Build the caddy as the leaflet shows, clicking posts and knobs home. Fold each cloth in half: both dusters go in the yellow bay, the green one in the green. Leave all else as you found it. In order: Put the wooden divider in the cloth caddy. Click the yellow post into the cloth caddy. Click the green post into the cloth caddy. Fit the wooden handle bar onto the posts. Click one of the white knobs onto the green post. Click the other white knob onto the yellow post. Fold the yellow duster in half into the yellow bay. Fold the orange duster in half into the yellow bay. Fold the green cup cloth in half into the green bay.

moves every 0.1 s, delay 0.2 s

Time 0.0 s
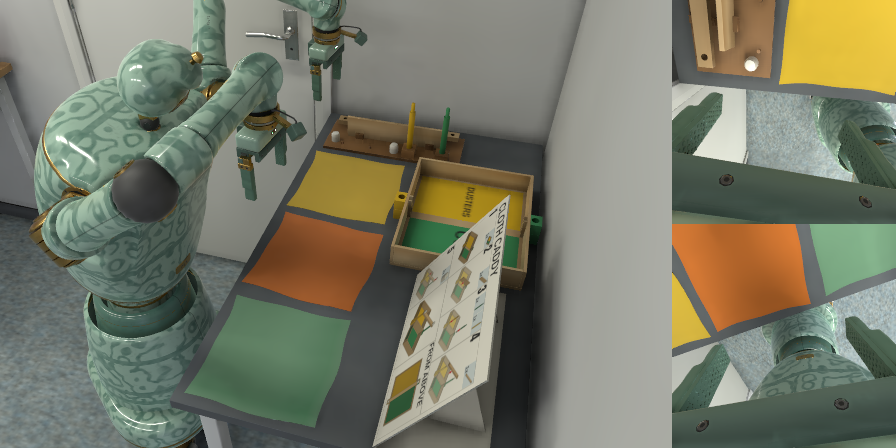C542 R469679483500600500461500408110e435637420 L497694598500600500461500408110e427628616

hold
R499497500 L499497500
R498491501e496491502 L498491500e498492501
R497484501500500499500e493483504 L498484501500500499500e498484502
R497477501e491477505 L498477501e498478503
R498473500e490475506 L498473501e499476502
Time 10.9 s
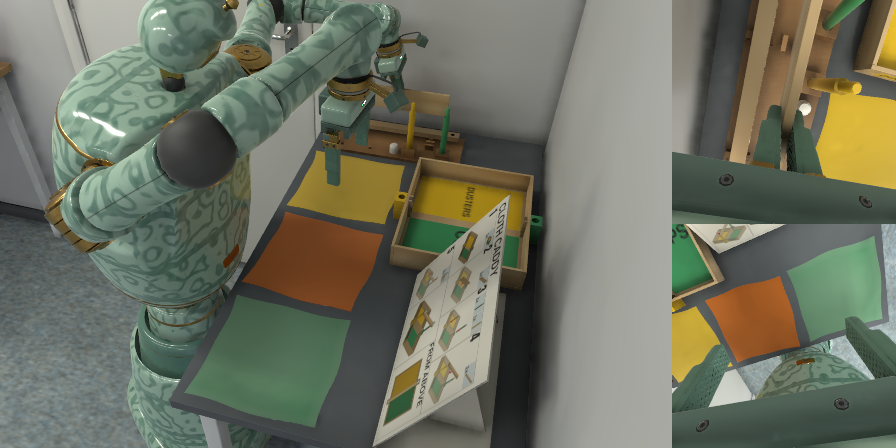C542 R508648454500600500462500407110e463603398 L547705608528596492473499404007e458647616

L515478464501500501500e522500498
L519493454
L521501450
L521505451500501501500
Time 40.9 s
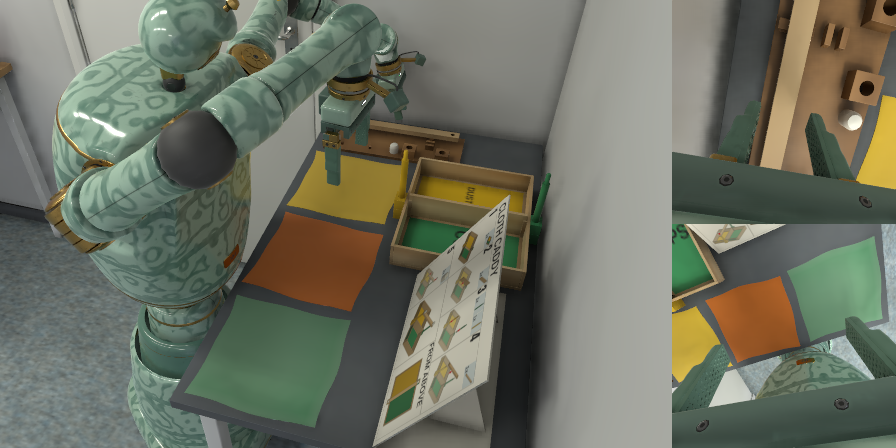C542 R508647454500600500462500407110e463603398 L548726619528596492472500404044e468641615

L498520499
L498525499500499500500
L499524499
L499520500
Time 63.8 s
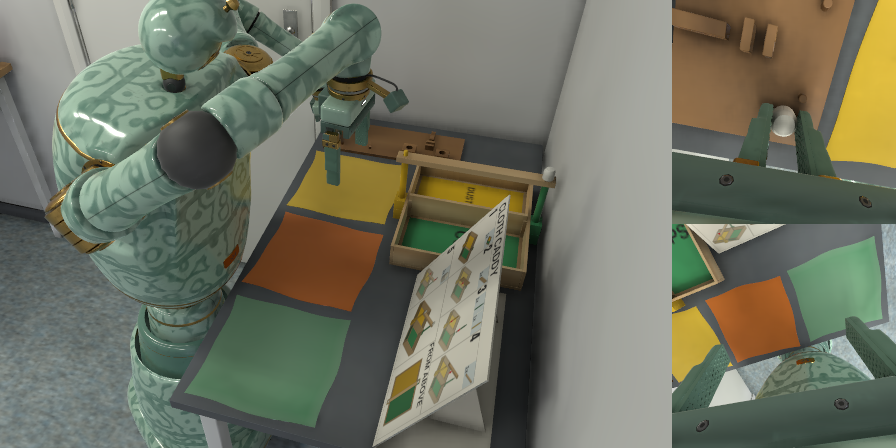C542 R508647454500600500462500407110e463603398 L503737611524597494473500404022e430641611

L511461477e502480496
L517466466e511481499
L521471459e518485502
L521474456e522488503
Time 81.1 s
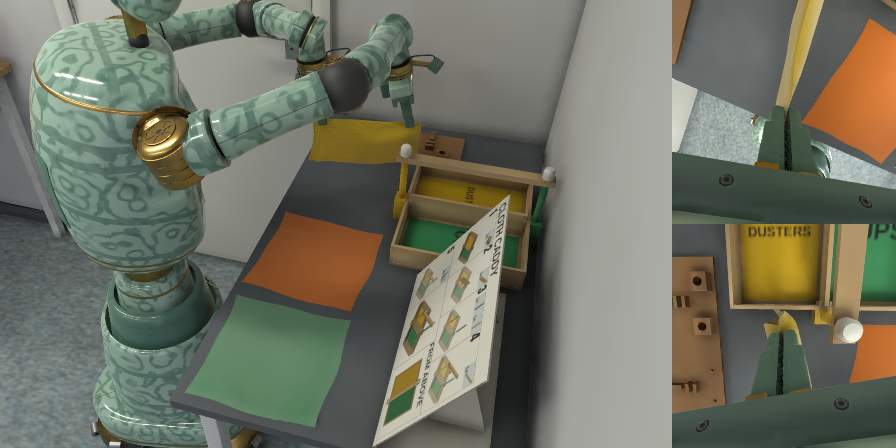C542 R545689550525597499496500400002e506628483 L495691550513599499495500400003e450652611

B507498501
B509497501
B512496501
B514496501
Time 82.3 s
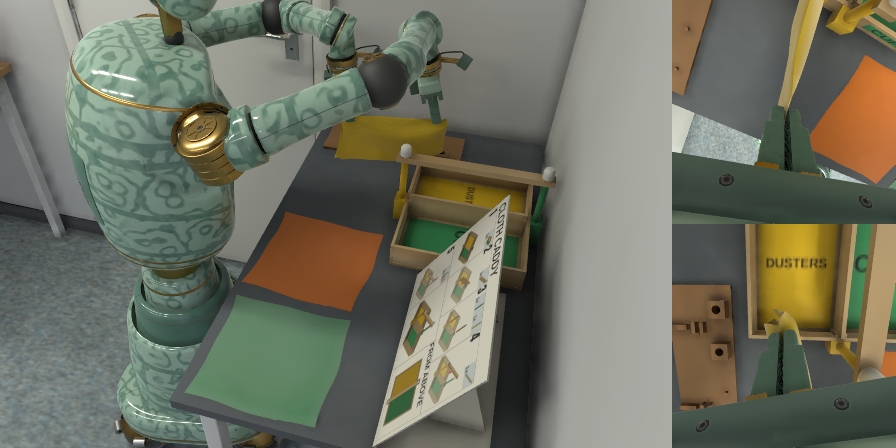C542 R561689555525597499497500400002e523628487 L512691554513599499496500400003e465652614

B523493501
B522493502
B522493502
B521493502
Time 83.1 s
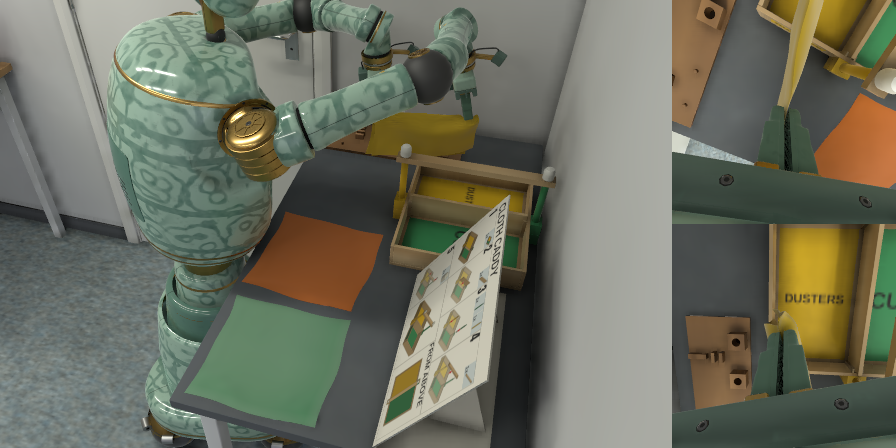C542 R581690560525597500498500400002e544628491 L532691558513599499497499400003e485652618

B513496501
B511497501
B508498501
B505498501
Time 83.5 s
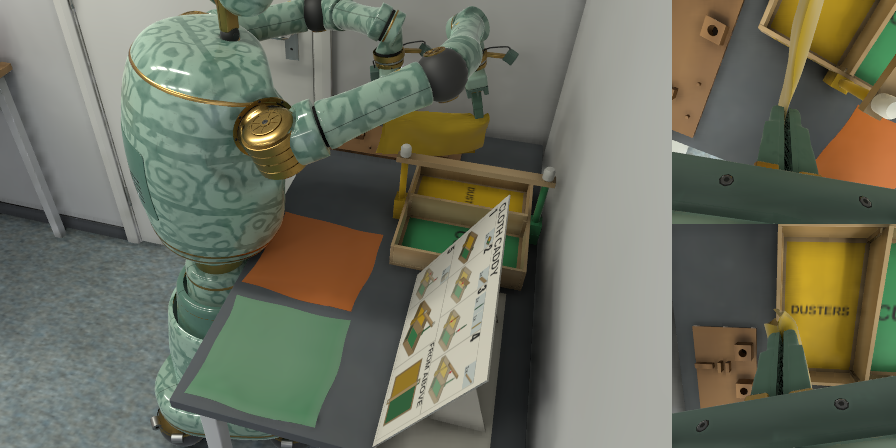C542 R587690561525597500498500400002e550628493 L538691560513599499498500400003e491652620

hold
hold
hold
hold
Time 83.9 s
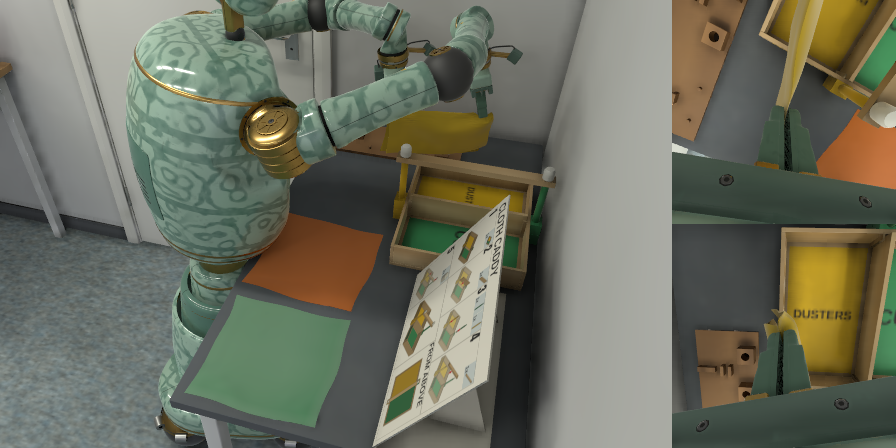C542 R588690562525597500499500400002e552628493 L539691560513599499498500400003e492652620

hold
hold
hold
hold
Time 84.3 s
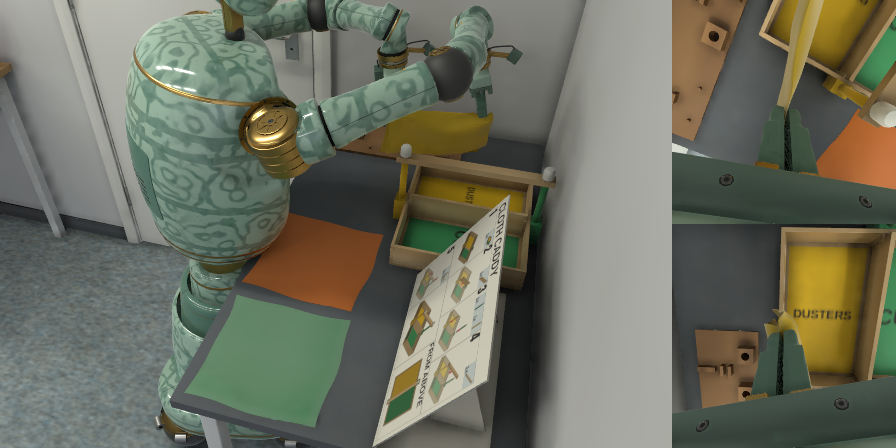C542 R588690562525597500499500400002e552628493 L539691560513599499498500400003e492652620

hold
hold
hold
hold
hold
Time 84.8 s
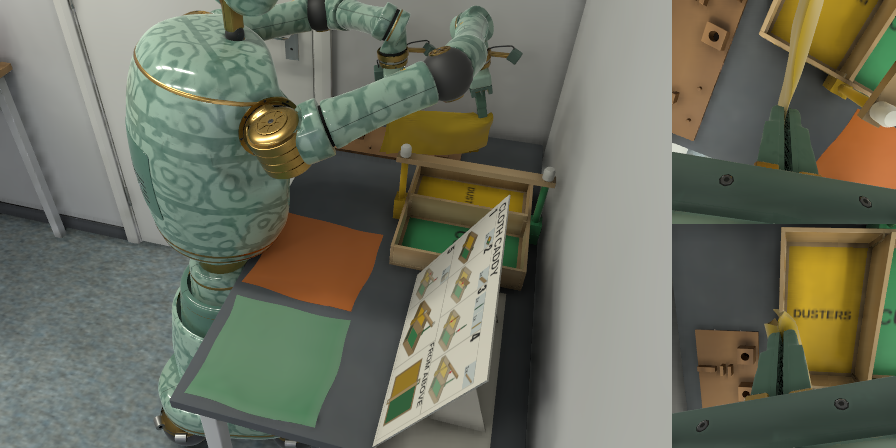C542 R588689562525597500499500400002e552628493 L539691560513599499498500400003e492652620

R505501490498502500500 L506501494498502500500
R512503479495504499500 L513503487495504500500
R520506467492507498500 L520506480492507500500
R524507460490509498500 L524507476490509499500
R526507455489510498500 L527508473489510499500
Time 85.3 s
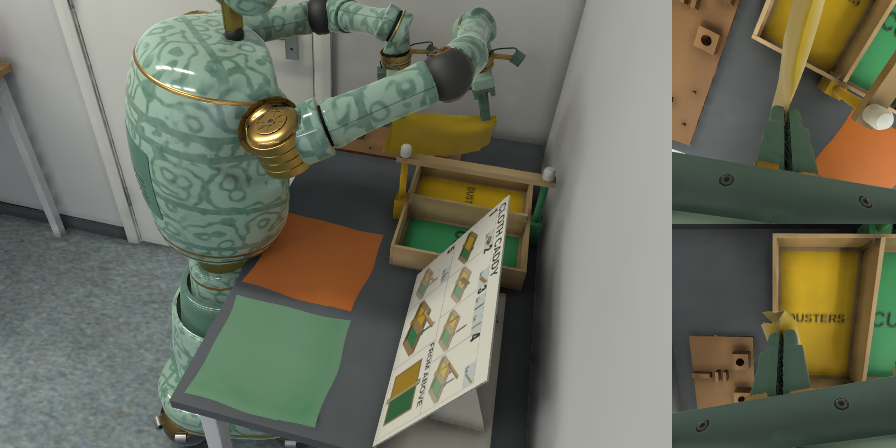C542 R592691556526596494495496400002e552628491 L542692557513599494494495400003e494656616

R525508453488510498500 L529509472489510499500
R522513455488510498500 L526514472489510500500e507524468
R516519460489508499500 L520519474489508500500
R508525470490504500500 L510525478490505500500
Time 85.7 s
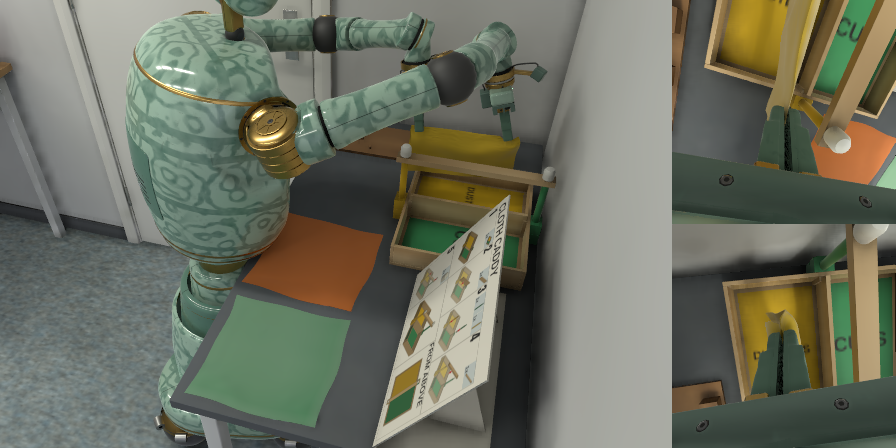C542 R602694540527594478482482403002e553628489 L553695547511597479482482403003e497663608

R500528480492502501500 L501528483492502500500
R496529489494500501500 L497530488494500500500
R497530494496500501500 L497530493496500501500
R500528504 L500528503499500500500
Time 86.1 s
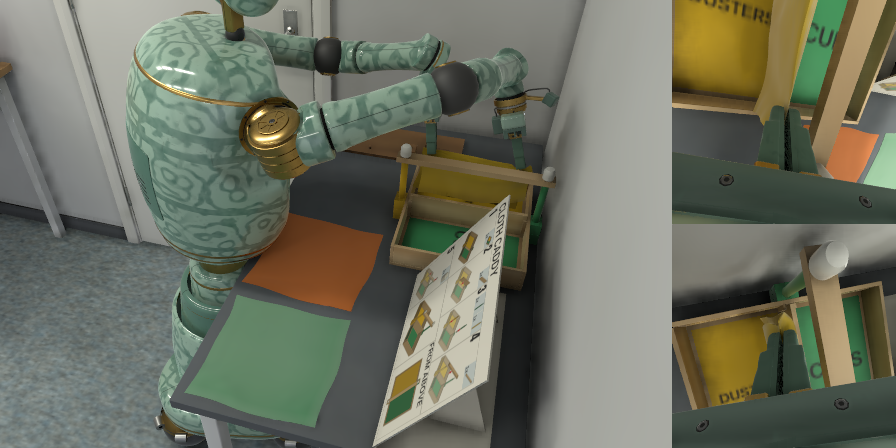C542 R606706526524589462475468409002e554635490 L558706537508593464474467409003e497676599

R503525514502500499500 L504525513502500499500
R505522520505500498500 L505523521504500498500
R505521521506500498500 L505521522506500498500
R505522521507500498500 L505522521507500498500
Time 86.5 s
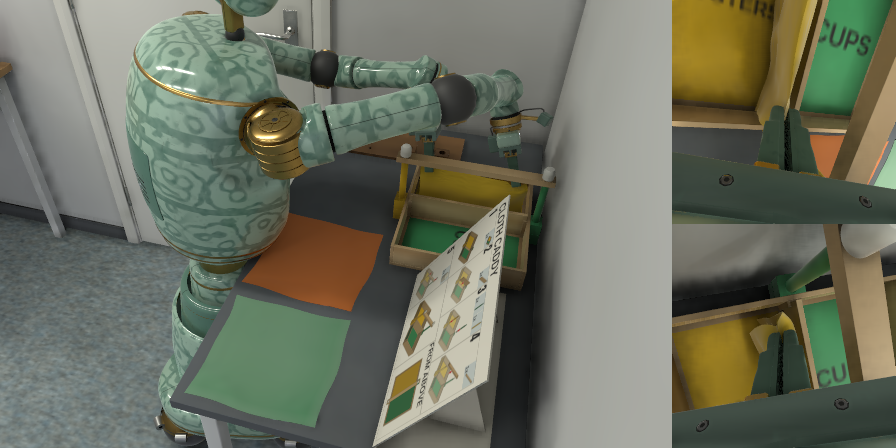C542 R606716528524589461475466409002e555641493 L558717539508593463474467409003e495680599

R506523520508500498500 L506522520508500498500
R506522520509499497500 L506523520508500498500
R505522520509499497500 L505523520508499497500
R505523520509500497500 L505523520509499497500
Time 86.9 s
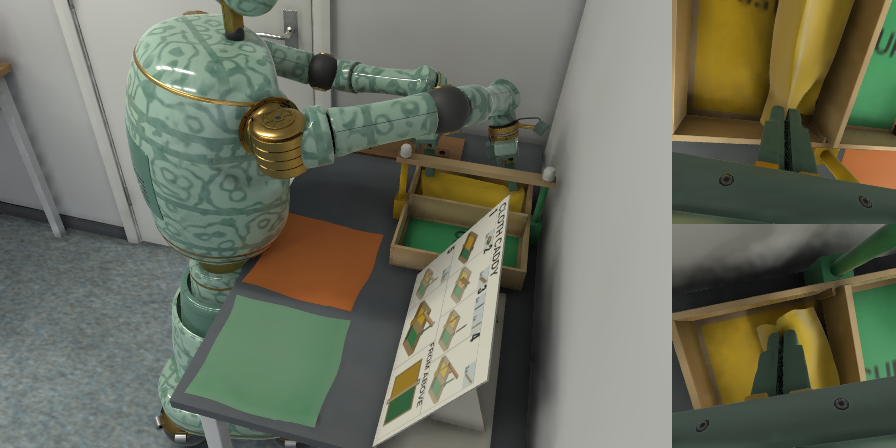C542 R609727537526592471474478406002e554652499 L561727549511596474473478406003e493684600

R505522519508500497500 L505522520509500497500
R505519516507500498500 L505518517507500498500
R504515513506500498500 L503514513505500498500
R501508508 L501508507503500499500
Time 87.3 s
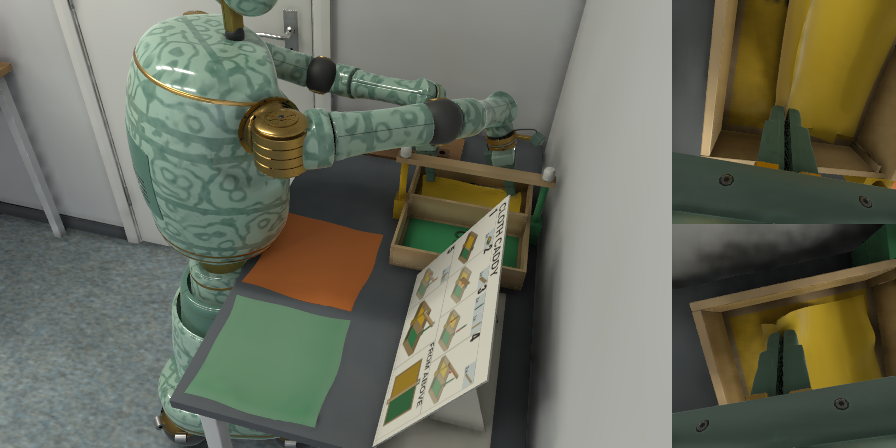C542 R611737546530594482473490404002e552661503 L563737557515598486473490404003e492686601

hold
R500499500
hold
hold
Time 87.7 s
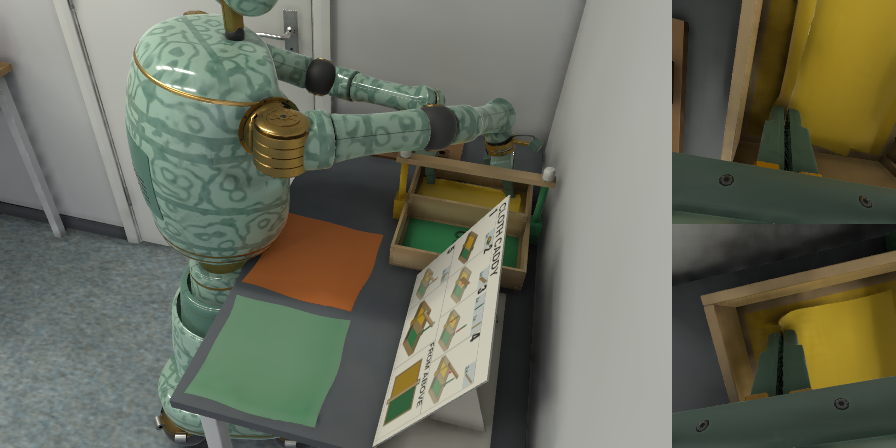C542 R612740549531594486473494404002e551663505 L564740560516598489473494404003e492687601

R499499500500500500521 L500499499500500500520
L500498499
R500498500
R500496500 L499496500
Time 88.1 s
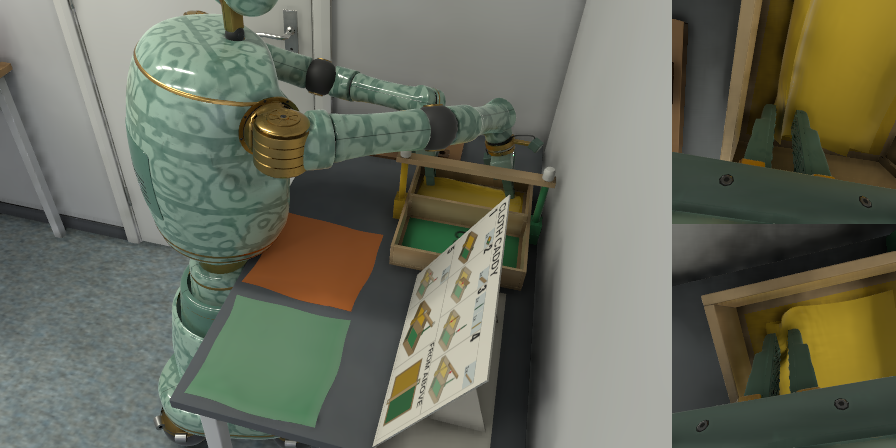C542 R612740549531594486473494404023e551663505 L564740559516598489473494404023e492686600

R499489500 L499489500
R499480498 L499479499500501500500
R499467497501500500500 L499468497501501500500
R499459495502500500535 L499459496501500500535
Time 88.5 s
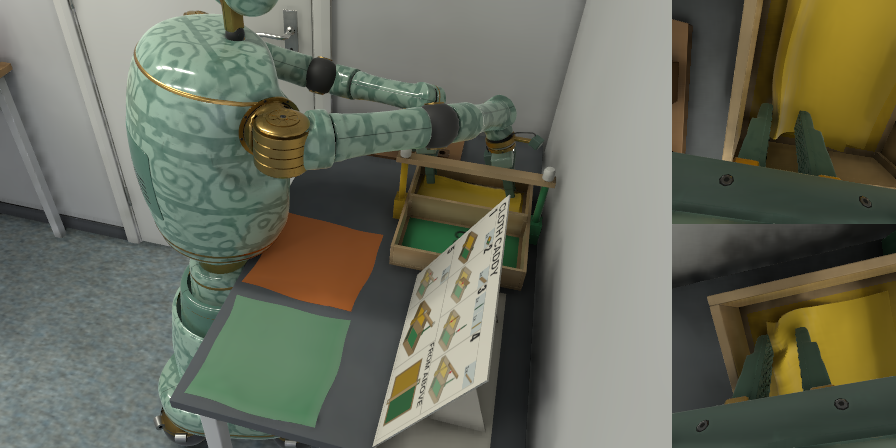C542 R612735548531594486473494404023e552659503 L564736559516598489472493404023e492685601

R498454493502500499500 L497455493502500499500
R496453491502500500500 L496454491503500499500
R494453490503500501500 L494454490503500500500
R491454489504500502500 L491455489503501501500
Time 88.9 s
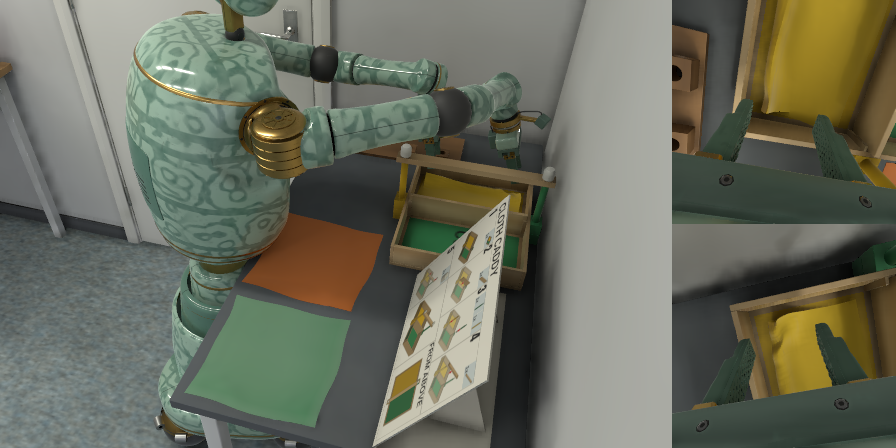C542 R611717546532594488473497404058e555645494 L563718557517598492472497404058e495676603

R485458488504501505500 L485458490503501503500
R479463488504502508500 L479463490503501504500
R473467488504502511500 L474467490503502505500
R470471487504502513500 L471472491502502506500
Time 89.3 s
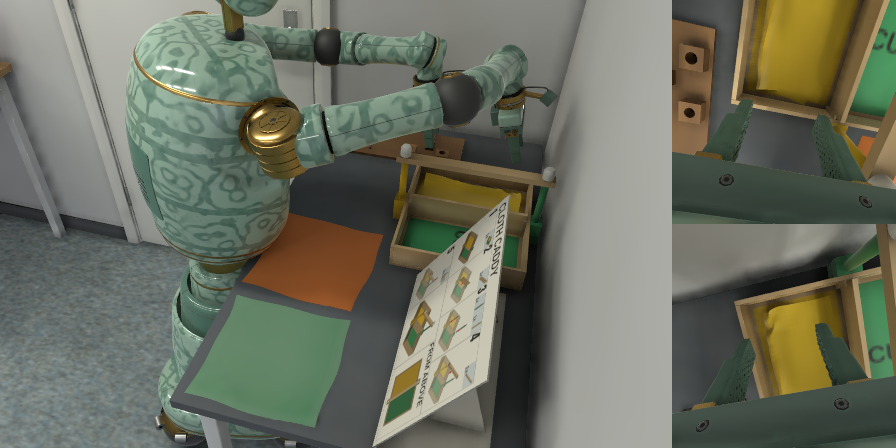C542 R607701541527596493473501404058e555636485 L559702553514599495472500404058e498667603

R469474487504502513500 L471475492502502507500
R470476488504502513500 L471476492502502507500
R474480490503501511500 L475480492502501506500e500478500
R481485493502501509500 L481485494501501505500
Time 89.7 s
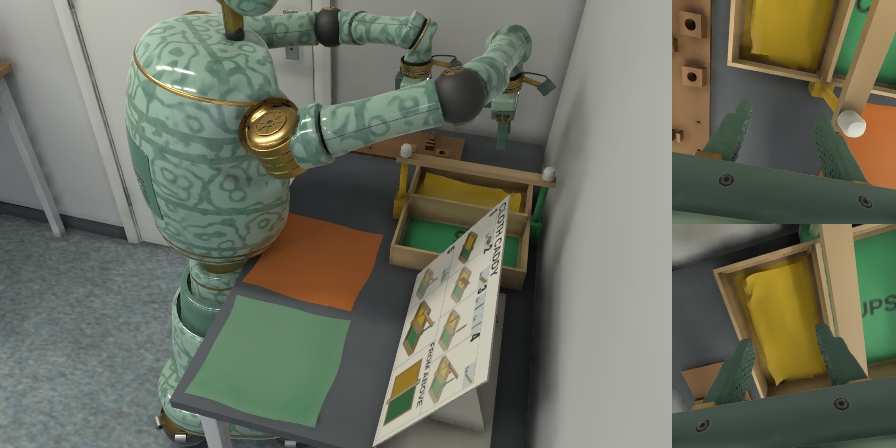C542 R594689536511599498470502405058e554628475 L547690550506600499469501405058e499655605

R489492496 L489492497
hold
R499500500500500501500 L499500500500500501500
hold
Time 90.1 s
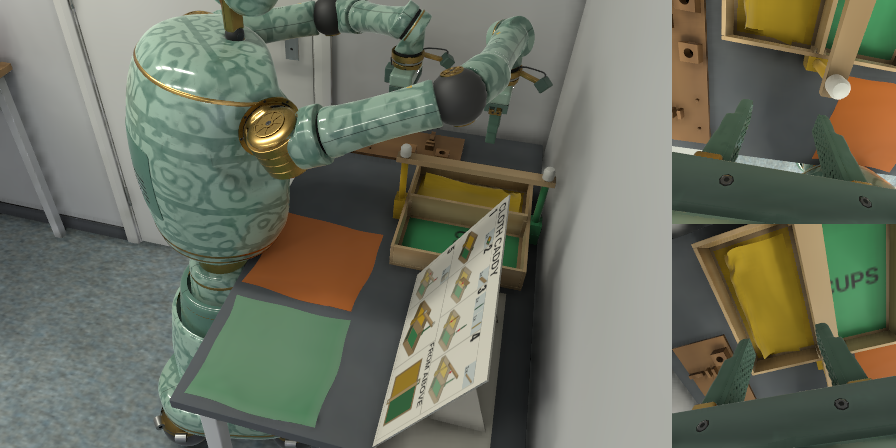C542 R588684533501600501469501405058e553626469 L540685548501600500468500405058e499648605

hold
hold
L500499500 B493500499
B481501496
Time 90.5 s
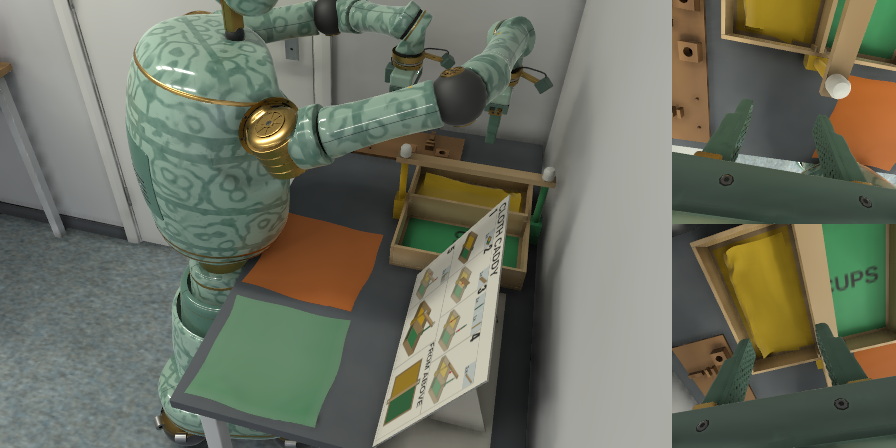C542 R588684533500600501469501405058e553626469 L541685548500600500468500405058e499648605

B467502493
B455503491
B446503490
B440503489
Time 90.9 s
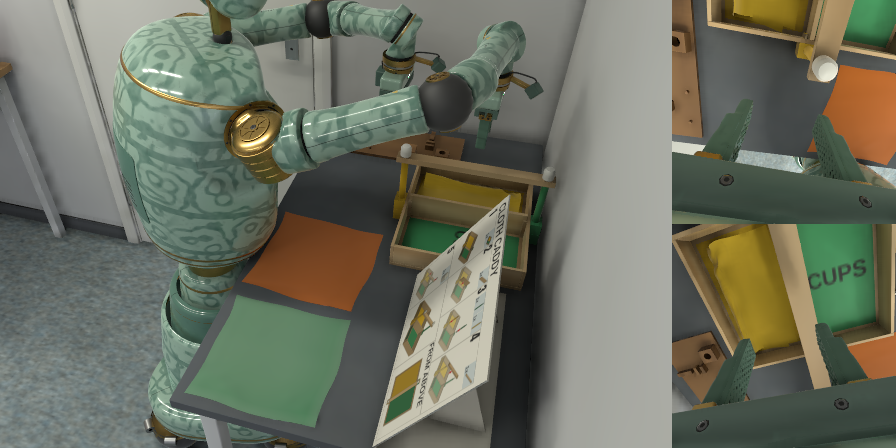C542 R577684526500600501467501405058e541626462 L530685541500600500466500406058e489648598

B436504488
L498499499 B437504488
B441503488
B447503489
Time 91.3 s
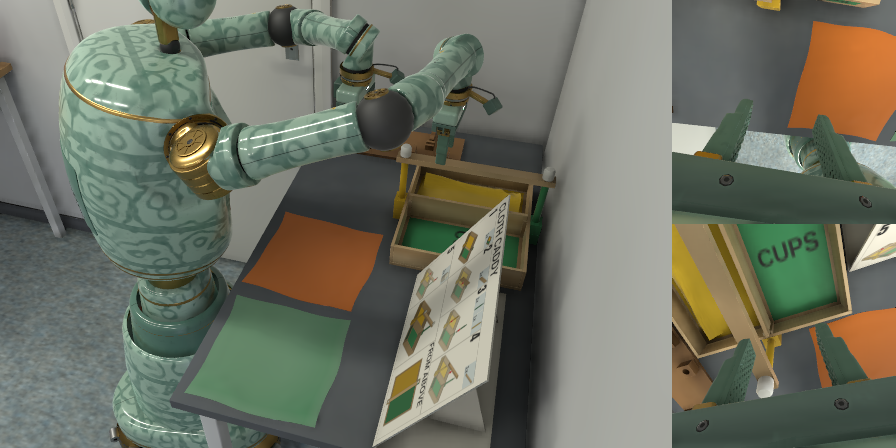C542 R556684512500600501465501406058e522626452 L510685528500600500463500407058e473648589

B457503492
B468502494
B482501497
hold
